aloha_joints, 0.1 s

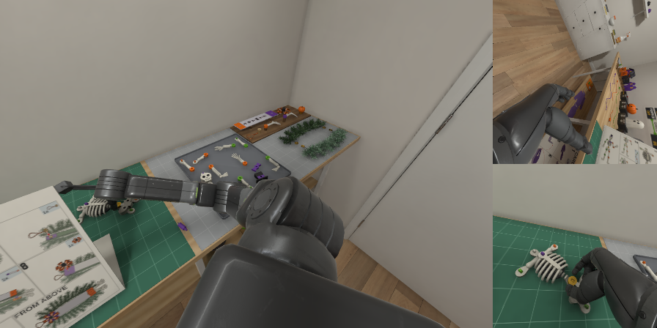R joints 36 32 -30 97 11 -85 82, 577 -276 29, 28 21 -94, 66 -75 2, 12, tips 15 28 124, 15 67 125, 6 44 68, -10 41 60, -21 40 54. L joints -19 33 38 111 21 -44 137, 404 609 102, 100 0 -6, 3 -82 57, 96, tips 15 12 123, 21 -106 124, 4 -106 125, -13 -107 122, -28 -104 102. Torso joints 317. Base. Head -69 41. Camera 32 -78 554, 25 -70 -66, -93 -36 2
[-0.327, 0.575, 0.665, 1.932, 0.362, -0.764, 2.395, 1.00, 0.015, 0.012, 0.123, 0.021, -0.106, 0.124, 0.004, -0.106, 0.125, -0.013, -0.107, 0.122, -0.028, -0.104, 0.102, 0.626, 0.558, -0.531, 1.695, 0.184, -1.478, 1.437, 0.13, 0.015, 0.028, 0.124, 0.015, 0.067, 0.125, 0.006, 0.044, 0.068, -0.010, 0.041, 0.060, -0.021, 0.040, 0.054, 0.317, 0.000, 0.000, 0.000, -1.208, 0.718]

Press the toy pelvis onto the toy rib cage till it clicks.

[-0.327, 0.575, 0.665, 1.932, 0.362, -0.764, 2.395, 1.00, 0.015, 0.012, 0.123, 0.021, -0.106, 0.124, 0.004, -0.106, 0.125, -0.013, -0.107, 0.122, -0.028, -0.104, 0.102, 0.620, 0.564, -0.526, 1.701, 0.185, -1.470, 1.438, 0.06, 0.015, 0.032, 0.124, 0.015, 0.062, 0.125, 0.006, 0.044, 0.075, -0.010, 0.041, 0.066, -0.021, 0.039, 0.060, 0.317, 0.000, 0.000, 0.000, -1.207, 0.717]
